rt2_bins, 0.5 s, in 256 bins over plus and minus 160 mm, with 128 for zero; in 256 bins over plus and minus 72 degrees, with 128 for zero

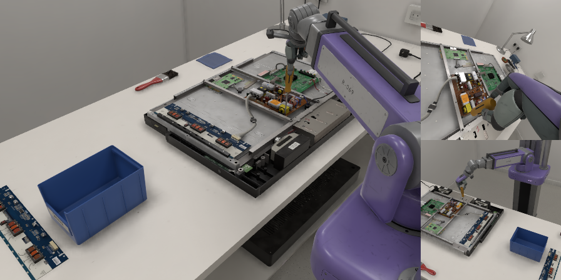R 568 -342 1048, -1 1 -100, 58 -81 -1, 2, tips 16 30 122, 16 62 122, 7 32 70, -8 29 64, -17 30 57. Camera -45 626 1596, 57 -56 -59, -71 -70 -2

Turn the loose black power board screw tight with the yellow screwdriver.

0 129 129 128 127 129 227 255 128 128 128 128 128 128 128 128 128 128 128 128 128 128 128
